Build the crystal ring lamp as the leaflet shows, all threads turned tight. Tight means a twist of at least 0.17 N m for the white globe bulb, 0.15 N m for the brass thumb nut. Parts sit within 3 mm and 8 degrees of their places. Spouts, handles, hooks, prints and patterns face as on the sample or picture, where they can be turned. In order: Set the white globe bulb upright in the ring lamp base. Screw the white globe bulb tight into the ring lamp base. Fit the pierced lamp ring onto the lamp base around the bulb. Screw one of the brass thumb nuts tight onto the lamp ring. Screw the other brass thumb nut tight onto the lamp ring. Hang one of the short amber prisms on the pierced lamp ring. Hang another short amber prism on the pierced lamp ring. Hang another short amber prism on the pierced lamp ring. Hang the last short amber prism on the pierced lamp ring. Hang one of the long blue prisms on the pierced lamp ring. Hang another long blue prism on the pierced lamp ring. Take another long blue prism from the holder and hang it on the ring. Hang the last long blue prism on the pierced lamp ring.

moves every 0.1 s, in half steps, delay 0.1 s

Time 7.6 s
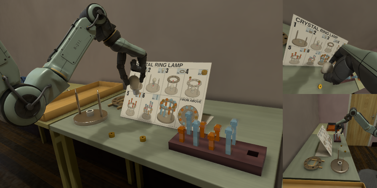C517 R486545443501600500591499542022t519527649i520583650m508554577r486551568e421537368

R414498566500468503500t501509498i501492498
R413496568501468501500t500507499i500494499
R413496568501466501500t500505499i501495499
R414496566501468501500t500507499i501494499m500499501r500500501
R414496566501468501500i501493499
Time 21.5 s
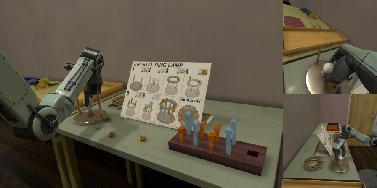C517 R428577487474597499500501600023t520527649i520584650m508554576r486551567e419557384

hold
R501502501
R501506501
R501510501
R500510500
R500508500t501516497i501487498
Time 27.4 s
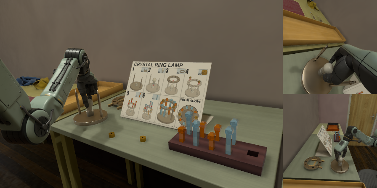C517 R428578487500600500501500600027t519525649i520587650m508554578r486551569e413559382

Rt478510500i520490500m500500502
Rt485512499i514489500m500500502r500500502
Rt496511500i505490500
Rt505511501i497490499m500500502
Rt508510501i494490498r500500501
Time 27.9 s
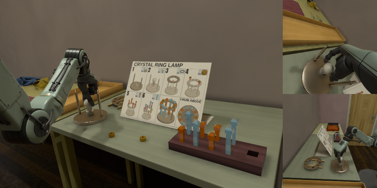C517 R428578487500600500501500600013t495534648i544577650m508554582r486550573e413559382

Rt508506501i494494498
Rt508504500i494495498
Rt510503500i493496498
Rt512503499i492496498m500500501r500500501
Rt513503499i490497498
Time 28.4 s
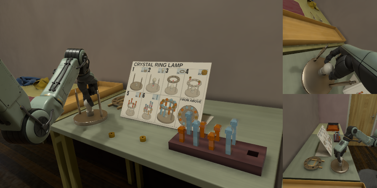C517 R428578487500600500501500600011t499535649i540576650m508554583r486550574e413559382

Rt514504499i489496498
Rt514506499i489495498
Rt513507498i491493498
Rt511509498i493492498
Rt505499500i496501500
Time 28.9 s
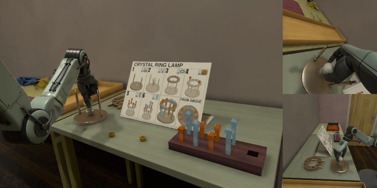C517 R428579487500600500501500600023t514527649i524584650m508554584r486550575e413559382

Rt502496500i498504500
Ri501505500
R500500500t494498500i507503500
Rt485503500i516498500
Rt478508500i520492500
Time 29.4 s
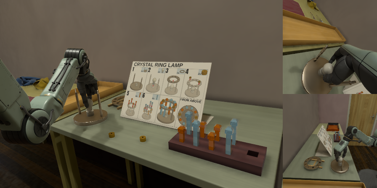C517 R428578487500600500501500600030t518523649i522589650m508554584r486550575e413559382

Rt481511499i517489500
Rt491511499i508490500
Rt502511500i500490499
Rt507511500i494490498
Rt508507501
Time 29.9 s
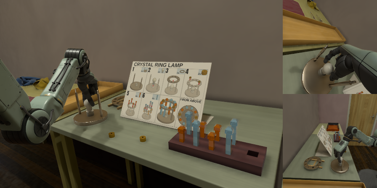C517 R428578487500600500501500600010t496535649i543576650m508554584r486550575e413559382

Rt508504501i495494499
Rt509503500i494495498
Rt511503500i492496498
Rt512502499i490497498
R499500499t514503499i489497498
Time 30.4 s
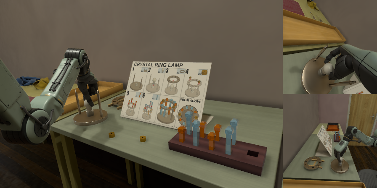C517 R428579487500600500501500600012t500535649i540576650m508554584r486550575e413559382

Rt515505499i489496498
Rt514506498i490494498
Rt512508498i492493498
Rt507500500i495501500
Rt504498500i498503500
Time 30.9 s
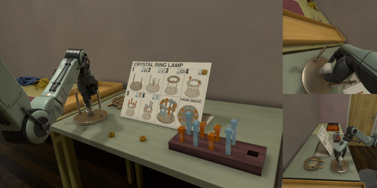C517 R428579487500600500501500600024t516526649i522584650m508554584r486550575e413559382

Rt502496500i500505500
Rt497497500i504503500
Rt488500500i512500500
Rt480506500i519494500
Rt479511499i520489500
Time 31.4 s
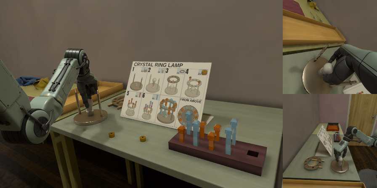C517 R428579487500600500501500600030t515523649i525589650m508554584r486550575e413559382

Rt487511499i512489500
Rt497511499i502490499
Rt505511500i495490498
Rt508510500i494491498
Rt508505501i495494499
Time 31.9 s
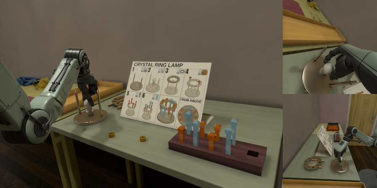C517 R428579487500600500501500600008t496537649i542574650m508554584r486550575e413559382

Rt509504501i495495499
Rt510502500i493496498
Rt512502500i491497498
R500502500t514502499i490497498
Rt515504499i489496498
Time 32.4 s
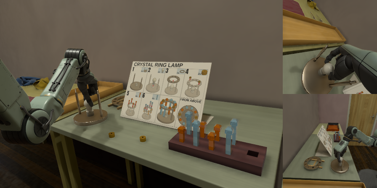C517 R428579487500600500501500600014t502533649i537578650m508554584r486550575e413559382

Rt515506498i490495498
Rt514508498i491493498
Ri494492498
Rt504499500i496502500
Rt502496500i499505500
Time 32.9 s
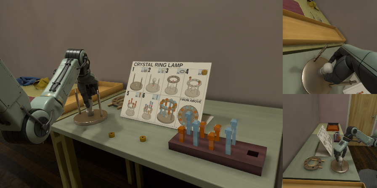C517 R428579487500600500501500600024t517526649i522584650m508554584r486550575e413559382

Rt499496500i501505500
Rt492498500i508502500
Rt483504500i517496500
Rt479510500i521491500
Rt483512499i515489500
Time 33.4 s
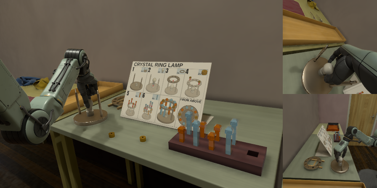C517 R428579487500600500501500600029t511523649i529588650m508554584r486550575e413559382

Rt493511499i506490499
Rt503511500i498490499
Rt508510500i494490498
Rt509506501i495493499
Rt509504501i495495499
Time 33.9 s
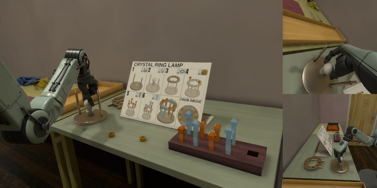C517 R428579487500600500501500600008t497537649i542574650m508554584r486550575e413559382

Rt510503500i494496498
Rt511503500i492497498
Rt513503499i490497498
Rt514504499i489497498
Rt515505498i489495498
